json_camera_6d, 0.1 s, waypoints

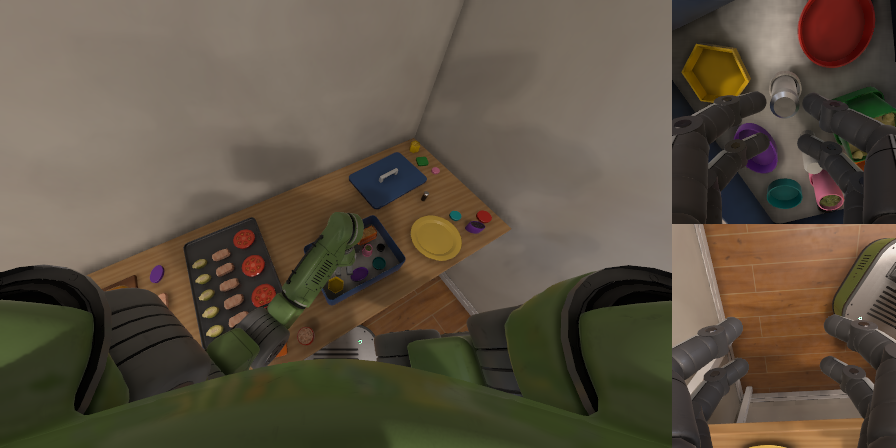R 543 333 606, 0 50 87, -89 39 -22, 61, tips 19 -38 146, 18 38 147, -18 38 146, -18 -38 147. L 22 135 772, 0 49 87, -8 -87 49, 27, tips 19 21 146, 18 -21 146, -18 -19 146, -18 20 146. Base. Head 0 60. Camera 818, 0 -50 -87
{"right": {"position": [0.543, 0.333, 0.606], "rotation": [0.453, 0.773, -0.444, -0.892, 0.394, -0.223], "gripper": 0.061, "thumb": [0.019, -0.038, 0.146], "index": [0.018, 0.038, 0.147], "middle": [-0.018, 0.038, 0.146], "ring": [-0.018, -0.038, 0.147]}, "left": {"position": [0.022, 0.135, 0.772], "rotation": [-0.997, 0.070, -0.037, -0.079, -0.868, 0.491], "gripper": 0.027, "thumb": [0.019, 0.021, 0.146], "index": [0.018, -0.021, 0.146], "middle": [-0.018, -0.019, 0.146], "ring": [-0.018, 0.020, 0.146]}, "base": [0.000, 0.000, 0.000], "head": [0.001, 1.052]}

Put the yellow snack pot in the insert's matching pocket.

{"right": {"position": [0.544, 0.334, 0.606], "rotation": [0.453, 0.773, -0.444, -0.892, 0.394, -0.223], "gripper": 0.060, "thumb": [0.019, -0.039, 0.147], "index": [0.018, 0.039, 0.147], "middle": [-0.018, 0.039, 0.147], "ring": [-0.018, -0.039, 0.147]}, "left": {"position": [0.022, 0.135, 0.772], "rotation": [-0.997, 0.067, -0.041, -0.078, -0.870, 0.487], "gripper": 0.026, "thumb": [0.019, 0.022, 0.146], "index": [0.018, -0.022, 0.146], "middle": [-0.018, -0.021, 0.146], "ring": [-0.018, 0.022, 0.146]}, "base": [0.000, 0.000, 0.000], "head": [-0.003, 1.051]}
